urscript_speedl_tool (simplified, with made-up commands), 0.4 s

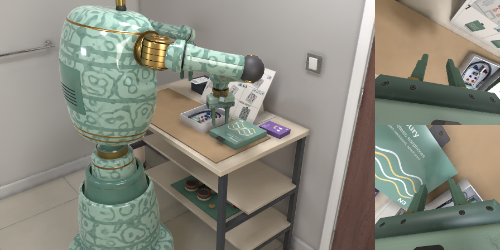R 134 776 1559, 2 100 0, -98 2 -22, 46. L -11 693 1878, 1 100 0, 78 0 -62, 40. Base. Camera 844, 0 45 89, 100 1 0

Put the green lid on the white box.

right: speedl(in_tool([0.119, 0.031, 0.011, -0.01, 0.00, 1.48]), a=5)
right: rq_move(147)
left: speedl(in_tool([0.000, 0.000, 0.000, 0.00, 0.00, 0.00]), a=5)
left: rq_move(162)
set_base([0.000, 0.000, 0.000])
